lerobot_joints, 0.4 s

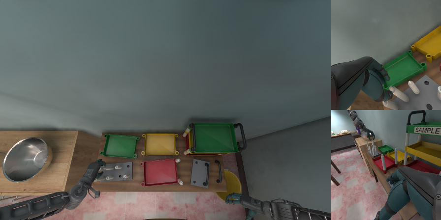R joints 0 79 -94 88 7 37 51, -22 -381 214, -50 36 -78, 69 71 -11, 96, tips 15 -12 123, 21 106 124, 4 106 125, -13 107 122. L joints -10 75 -74 107 -51 -41 128, 179 378 193, 0 0 -100, -100 1 0, 27, tips 15 -26 125, 24 -67 125, 6 -68 125, -10 -40 66. Torso joints 661. Base. Head 0 69. Camera 216 0 1079, 36 0 -93, 0 -100 0
{"right_j1.pos": -0.3, "right_j2.pos": 78.8, "right_j3.pos": -94.0, "right_j4.pos": 87.9, "right_j5.pos": 7.0, "right_j6.pos": 37.1, "right_j7.pos": 50.6, "right_grip.pos": 100, "right_thumb_x.pos": 15.0, "right_thumb_y.pos": -12.1, "right_thumb_z.pos": 123.1, "right_index_x.pos": 21.1, "right_index_y.pos": 105.7, "right_index_z.pos": 124.2, "right_middle_x.pos": 4.0, "right_middle_y.pos": 106.4, "right_middle_z.pos": 125.3, "right_ring_x.pos": -12.5, "right_ring_y.pos": 106.7, "right_ring_z.pos": 121.6, "left_j1.pos": -9.6, "left_j2.pos": 74.7, "left_j3.pos": -73.7, "left_j4.pos": 107.1, "left_j5.pos": -50.8, "left_j6.pos": -41.0, "left_j7.pos": 127.5, "left_grip.pos": 28, "left_thumb_x.pos": 14.5, "left_thumb_y.pos": -25.9, "left_thumb_z.pos": 124.7, "left_index_x.pos": 23.6, "left_index_y.pos": -67.3, "left_index_z.pos": 125.5, "left_middle_x.pos": 6.0, "left_middle_y.pos": -67.7, "left_middle_z.pos": 125.0, "left_ring_x.pos": -9.9, "left_ring_y.pos": -40.3, "left_ring_z.pos": 65.6, "t1.pos": 660.8, "forward.pos": 0.0, "left.pos": 0.0, "turn_left.pos": 0.0, "pan.pos": 0.0, "tilt.pos": 68.8}

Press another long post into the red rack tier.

{"right_j1.pos": -0.3, "right_j2.pos": 78.9, "right_j3.pos": -94.0, "right_j4.pos": 88.1, "right_j5.pos": 7.1, "right_j6.pos": 37.1, "right_j7.pos": 50.6, "right_grip.pos": 100, "right_thumb_x.pos": 14.9, "right_thumb_y.pos": -12.0, "right_thumb_z.pos": 123.1, "right_index_x.pos": 21.1, "right_index_y.pos": 105.6, "right_index_z.pos": 124.3, "right_middle_x.pos": 3.9, "right_middle_y.pos": 106.3, "right_middle_z.pos": 125.3, "right_ring_x.pos": -12.6, "right_ring_y.pos": 106.7, "right_ring_z.pos": 121.6, "left_j1.pos": -6.7, "left_j2.pos": 71.3, "left_j3.pos": -76.6, "left_j4.pos": 102.1, "left_j5.pos": -52.4, "left_j6.pos": -40.3, "left_j7.pos": 129.4, "left_grip.pos": 27, "left_thumb_x.pos": 14.4, "left_thumb_y.pos": -25.7, "left_thumb_z.pos": 124.7, "left_index_x.pos": 23.6, "left_index_y.pos": -67.9, "left_index_z.pos": 125.3, "left_middle_x.pos": 6.3, "left_middle_y.pos": -68.3, "left_middle_z.pos": 125.0, "left_ring_x.pos": -9.9, "left_ring_y.pos": -40.3, "left_ring_z.pos": 65.5, "t1.pos": 660.2, "forward.pos": 0.0, "left.pos": 0.0, "turn_left.pos": 0.0, "pan.pos": -0.1, "tilt.pos": 68.8}
